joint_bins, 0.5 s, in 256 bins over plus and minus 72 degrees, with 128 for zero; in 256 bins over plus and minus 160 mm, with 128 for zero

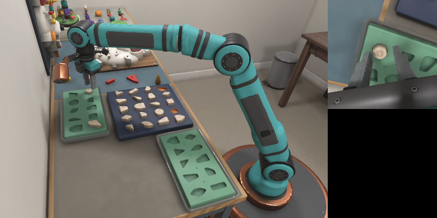R joints 29 28 67 0 85 -62, 823 -424 74, 0 0 -100, -54 84 0, 35. Base. Camera 824 493 673, -27 -72 -64, -95 31 6

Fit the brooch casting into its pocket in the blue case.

128 129 128 128 128 128 82 128 128 128
